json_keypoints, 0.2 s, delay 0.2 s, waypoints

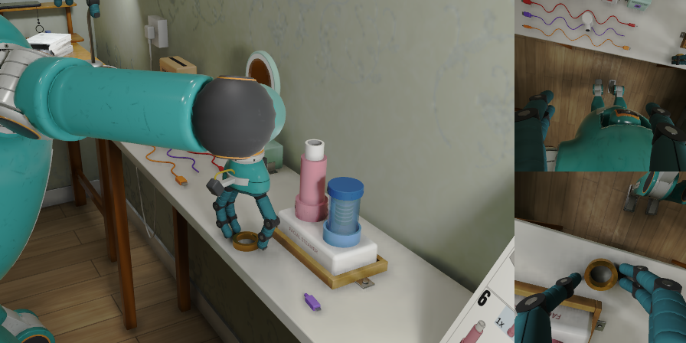R 387 -317 22, 1 -1 -100, -20 98 -1, 54, tips 0 -36 145, 12 35 147, -12 35 147. L 290 91 368, 1 0 -100, 0 -100 0, 126, tips 0 75 145, 12 -74 147, -12 -74 147. Camera -170 -1062 572, 56 72 -42, 79 -61 1
{"right": {"points": [386.1, -316.1, 141.6, 394.1, -353.0, 21.9, 379.5, -280.8, 21.4], "thumb": [0.0, -35.8, 145.2], "index": [11.5, 34.9, 146.7], "middle": [-11.5, 35.1, 146.9]}, "left": {"points": [288.6, 91.5, 488.5, 289.6, 18.1, 368.7, 289.4, 164.2, 368.3], "thumb": [0.0, 75.1, 145.4], "index": [11.5, -74.0, 146.6], "middle": [-11.5, -74.0, 146.6]}}

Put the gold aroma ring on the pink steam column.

{"right": {"points": [386.1, -315.2, 137.6, 392.3, -345.1, 18.1, 381.1, -288.9, 17.2], "thumb": [0.0, -29.2, 145.3], "index": [11.5, 28.5, 146.8], "middle": [-11.5, 28.2, 147.0]}, "left": {"points": [288.9, 91.2, 488.1, 288.9, 18.0, 368.2, 289.1, 164.1, 368.1]}}
